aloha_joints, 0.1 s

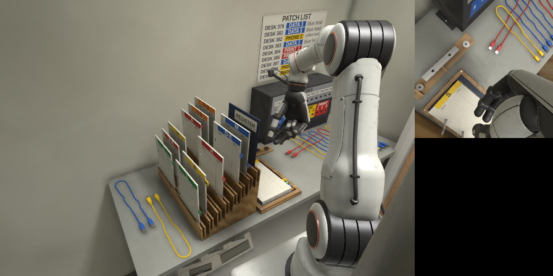R joints 33 24 90 -23 94 18, 515 -212 199, -18 73 -66, 3 -66 -75, 12, tips 22 50 177, 34 82 178, 9 83 178, -14 57 94, -30 55 85. Torso joints 503. Base. Camera -100 373 705, 76 -37 -53, -44 -90 -1
[0.582, 0.414, 1.566, -0.409, 1.642, 0.322, 0.09, 0.022, 0.050, 0.177, 0.034, 0.082, 0.178, 0.009, 0.083, 0.178, -0.014, 0.057, 0.094, -0.030, 0.055, 0.085, 0.503, 0.000, 0.000, 0.000]

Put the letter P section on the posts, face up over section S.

[0.490, 0.288, 1.566, -0.512, 1.710, 0.406, 0.09, 0.021, 0.049, 0.177, 0.034, 0.083, 0.178, 0.009, 0.084, 0.178, -0.014, 0.057, 0.094, -0.030, 0.055, 0.085, 0.503, 0.000, 0.000, 0.000]
